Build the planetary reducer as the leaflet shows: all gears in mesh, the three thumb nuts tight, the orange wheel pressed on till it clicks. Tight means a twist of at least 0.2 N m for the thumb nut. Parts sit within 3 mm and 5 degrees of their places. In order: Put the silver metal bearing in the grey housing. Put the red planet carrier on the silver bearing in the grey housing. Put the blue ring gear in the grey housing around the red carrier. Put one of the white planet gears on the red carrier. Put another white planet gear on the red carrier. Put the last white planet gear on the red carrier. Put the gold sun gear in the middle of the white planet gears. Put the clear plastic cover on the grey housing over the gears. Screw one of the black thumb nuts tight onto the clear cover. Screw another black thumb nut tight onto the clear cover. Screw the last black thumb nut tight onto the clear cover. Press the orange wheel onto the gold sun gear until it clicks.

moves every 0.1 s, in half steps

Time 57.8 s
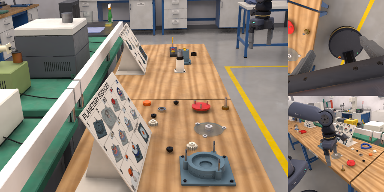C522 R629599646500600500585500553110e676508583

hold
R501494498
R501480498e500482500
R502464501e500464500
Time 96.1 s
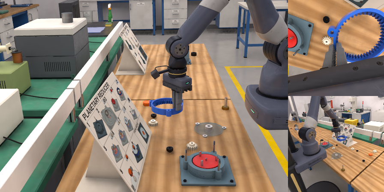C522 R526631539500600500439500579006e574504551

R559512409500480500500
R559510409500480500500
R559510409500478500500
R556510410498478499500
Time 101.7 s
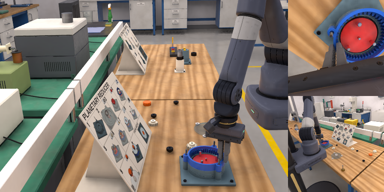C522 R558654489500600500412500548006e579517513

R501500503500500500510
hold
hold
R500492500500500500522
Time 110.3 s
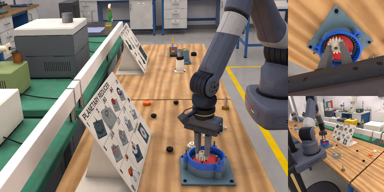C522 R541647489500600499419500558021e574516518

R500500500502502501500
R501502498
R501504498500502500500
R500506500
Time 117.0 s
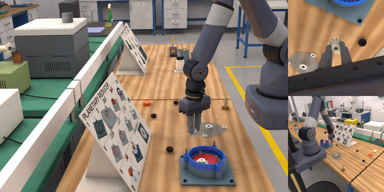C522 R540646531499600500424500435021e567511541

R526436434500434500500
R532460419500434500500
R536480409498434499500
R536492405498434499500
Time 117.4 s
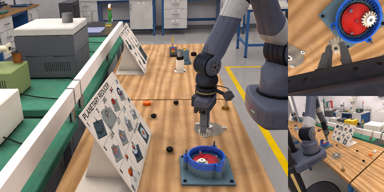C522 R547639512499600500465500406021e579505534

R535500407498436499500
R531516421498440499500
R524530440500448500500
R513536466500470500500
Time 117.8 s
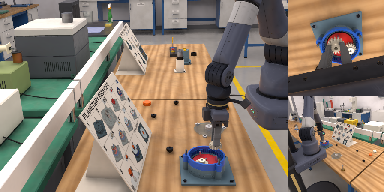C522 R553642497500600501503501400021e581509523

R504534489
R501520503
hold
hold
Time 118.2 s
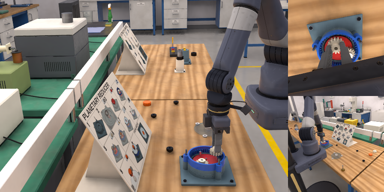C522 R553647496500600500508500400021e579512520

hold
R500500500
R503502499498498499500
R503504499498496499500
R502506501
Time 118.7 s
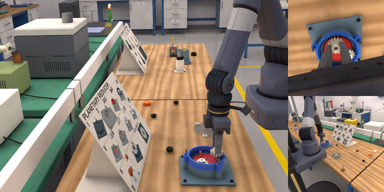C522 R553648495500600500509500400021e579512520

R502506501
R502506501
R501504503
R499504502
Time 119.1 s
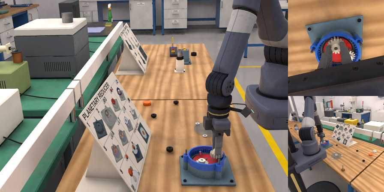C522 R553649496500600500509500400021e578513519

R501504503
R502508501
R502510501
R499512502
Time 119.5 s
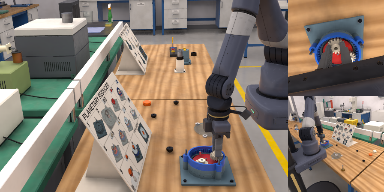C522 R554651495500600500509500400021e577515518

R499510502
R501510503
R501510503
R501510503
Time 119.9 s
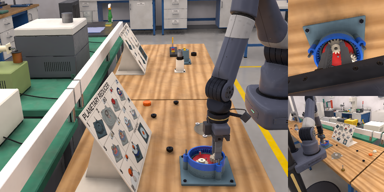C522 R553654496500600500509500400021e576516517

hold
hold
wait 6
R500498500500500500515
R500498500500500500508
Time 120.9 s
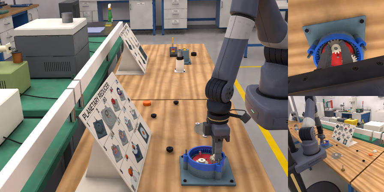C522 R553654495500600500509500400028e575517516

hold
R501500503
R501484503
R501456503
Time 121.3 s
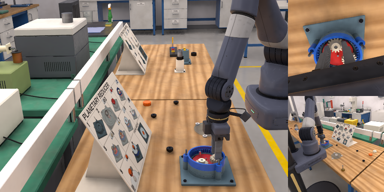C522 R553651495500600500509500400029e576516517

R494440518499514502500
R479442543500536500500
R463458569500554500509
R455480587500562500500
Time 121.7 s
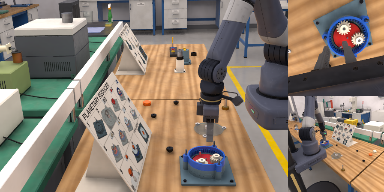C522 R548641506500600499479499402037e579508528

R450496596500564500500
R449500597500564500500
R449500597501564498500
R450500596501564498500
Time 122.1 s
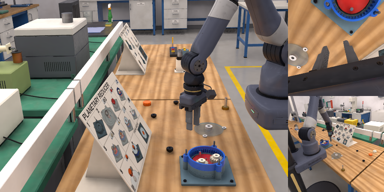C522 R536641527501600499435500424038e573507540

R449500597500564500500
R449500597500564500500
R450500599498566499500
R449500597498564499500
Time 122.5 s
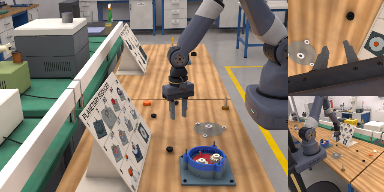C522 R525641548501600497407500464038e567509553

R449500597500564500500
R450500596500564500500
R450500596500564500500
R448500595500564500500
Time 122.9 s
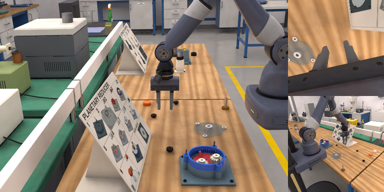C522 R513641570500600496401500513038e562513566

R448500595498564499500
R450500596497564501500
R450500596499562502500
R449500597501564503500
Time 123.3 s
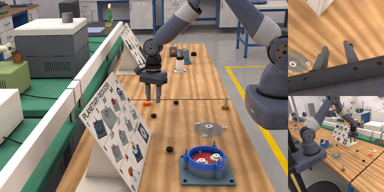C522 R503641588498600495415501553038e558519578

R450500596501564503500
R450498596499564502500
R450498596499562502500
R450500596499562502500
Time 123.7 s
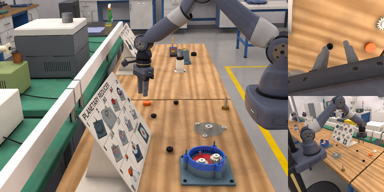C522 R491641609495600496451501587038e554528588

R451500594501564503500
R452498595502564501500
R452502595502564501500
R451508594501564503500
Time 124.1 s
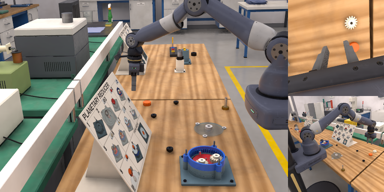C522 R479642633493600500504501600038e550541598

R457526584501562503500
R469550563502558501500
R480560537502548501500
R491552518502536501500
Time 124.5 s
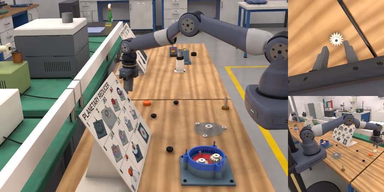C522 R472653646493600503543500590038e545562605

R499530506500520500500
R500512500500508500500
hold
hold
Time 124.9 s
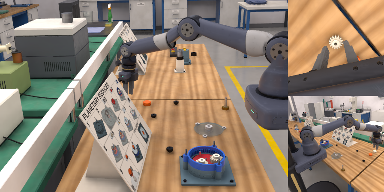C522 R472656646494600503549500587038e545567605

hold
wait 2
R502498497
hold
R504498498
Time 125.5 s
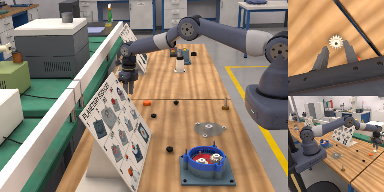C522 R472656646493600503549500587038e545566605

hold
hold
R502518497
R502538497501500503500
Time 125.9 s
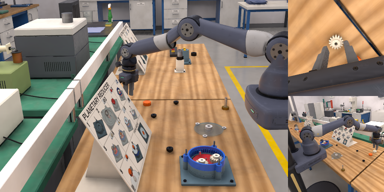C522 R472659645493600503549500587038e544567605

R504540498
R503526499
R503514499
hold
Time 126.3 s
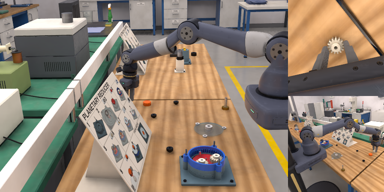C522 R473664645492600504549501587038e544570605

hold
R501498498500500500472
hold
hold
hold
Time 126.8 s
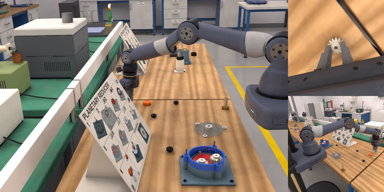C522 R472664645493600504549501587024e544571605

hold
hold
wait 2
R503470499500502500500
R506440494500504500500
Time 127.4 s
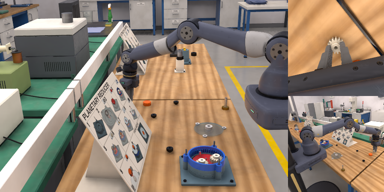C522 R473664645493600503549501587021e544569605

R513416478500508500500
R520412458501512498500
R531422437501514498500
R540442417500514500500
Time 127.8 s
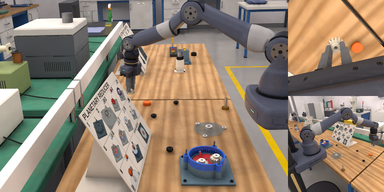C522 R477645636493600505556500583021e547547600

R546462408500512500500
R548476405498512499500
R549488403498514499500
R550494401498514499500
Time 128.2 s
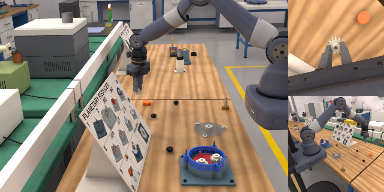C522 R487639616493600505564500576021e553529588

R550498401500512500500
R547498402500512500500
R548498400498514499500
R550500401498514499500
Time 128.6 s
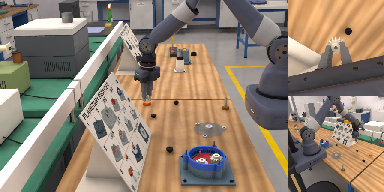C522 R497639594494600506572500570021e557519577

R550500401500512500500
R550498401500512500500
R548498405498512499500
R549498403498514499500
